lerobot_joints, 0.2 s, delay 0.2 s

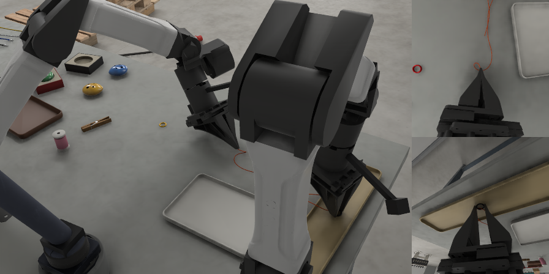R joints -5 -3 131 49 83 -71, 295 -340 17, 7 12 -99, -91 40 -1, 17. L joints 37 46 75 48 56 108, 378 -107 26, -21 -54 -81, -92 39 -1, 0. Camera -245 -390 576, 69 39 -61, 46 -89 -5
{"right_j1.pos": -5.2, "right_j2.pos": -2.8, "right_j3.pos": 130.7, "right_j4.pos": 48.8, "right_j5.pos": 82.5, "right_j6.pos": -71.1, "right_grip.pos": 23, "left_j1.pos": 37.4, "left_j2.pos": 46.0, "left_j3.pos": 75.4, "left_j4.pos": 47.6, "left_j5.pos": 55.9, "left_j6.pos": 107.8, "left_grip.pos": 0}

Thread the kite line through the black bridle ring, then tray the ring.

{"right_j1.pos": -5.2, "right_j2.pos": -1.8, "right_j3.pos": 129.8, "right_j4.pos": 49.4, "right_j5.pos": 82.5, "right_j6.pos": -71.1, "right_grip.pos": 20, "left_j1.pos": 37.8, "left_j2.pos": 47.2, "left_j3.pos": 74.2, "left_j4.pos": 47.3, "left_j5.pos": 57.5, "left_j6.pos": 107.8, "left_grip.pos": 0}
